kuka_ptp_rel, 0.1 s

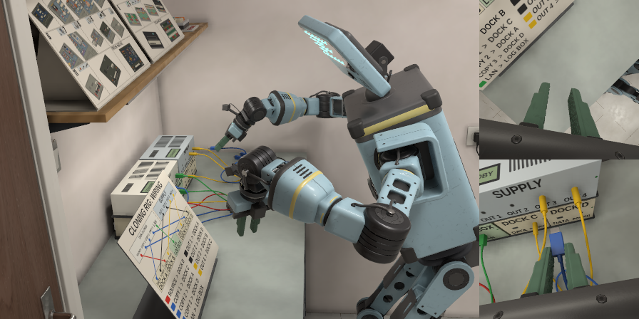R joints 85 62 -60 99 52 -60 40, 637 -391 142, 70 0 -71, -1 -100 -2, 16. L joints 97 79 -57 112 102 -90 -23, 440 383 217, 18 -28 -94, -84 -55 0, 26. Torso joints 441. Base. Camera 279 1609 900, 13 -92 -37, -99 -12 -5

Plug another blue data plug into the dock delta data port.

R: PTP_REL {A1 -1.03, A2 -1.67, A3 -0.33, A4 -2.93, A5 -1.19, A6 1.95, A7 -0.52}
R: GRIP(0.2)
L: PTP_REL {A1 0.20, A2 0.33, A3 0.18, A4 -0.28, A5 -0.54, A6 -0.90, A7 1.83}
